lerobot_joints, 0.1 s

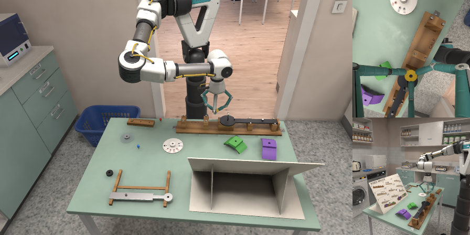R joints 71 35 -95 116 -111 83 115, 345 -48 108, 0 0 -100, -85 53 0, 25, tips 0 -20 166, 16 9 167, -17 9 167. Torso joints 500. Base. Camera 1171 -495 877, -74 22 -64, 34 94 -7
{"j1.pos": 70.8, "j2.pos": 35.0, "j3.pos": -95.0, "j4.pos": 115.6, "j5.pos": -111.4, "j6.pos": 82.9, "j7.pos": 114.6, "grip.pos": 14, "thumb_x.pos": 0.0, "thumb_y.pos": -19.6, "thumb_z.pos": 166.5, "index_x.pos": 15.8, "index_y.pos": 9.3, "index_z.pos": 167.0, "middle_x.pos": -16.6, "middle_y.pos": 9.5, "middle_z.pos": 166.9, "t1.pos": 499.8, "forward.pos": 0.0, "left.pos": 0.0, "turn_left.pos": 0.0}

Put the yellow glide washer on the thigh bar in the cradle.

{"j1.pos": 70.5, "j2.pos": 25.9, "j3.pos": -94.7, "j4.pos": 108.7, "j5.pos": -111.5, "j6.pos": 83.5, "j7.pos": 111.2, "grip.pos": 6, "thumb_x.pos": 0.0, "thumb_y.pos": -17.1, "thumb_z.pos": 165.4, "index_x.pos": 12.3, "index_y.pos": 7.2, "index_z.pos": 165.4, "middle_x.pos": -12.8, "middle_y.pos": 7.6, "middle_z.pos": 164.9, "t1.pos": 499.8, "forward.pos": 0.0, "left.pos": 0.0, "turn_left.pos": 0.0}
